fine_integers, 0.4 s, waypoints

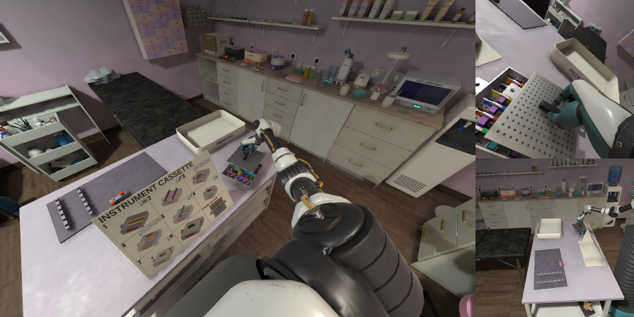R 518 -515 84, -4 10 -99, 95 32 0, 1, tips 15 36 125, 16 59 125, 7 45 63, -10 43 56, -22 41 51. Base. Head -40 45. Camera 55 -59 712, 54 -45 -71, -64 -77 0
51820,-51505,8407,-17776,-24821,-917,101,1538,3590,12453,1571,5928,12514,680,4455,6266,-1029,4316,5602,-2194,4138,5118,0,0,0,-6995,7869

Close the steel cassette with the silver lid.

49903,-48323,8150,-17771,-24820,-927,0,1759,5299,11847,1833,4258,11953,677,4455,6256,-1065,4270,5556,-2121,4054,5183,-1,12,-1,-6993,7868
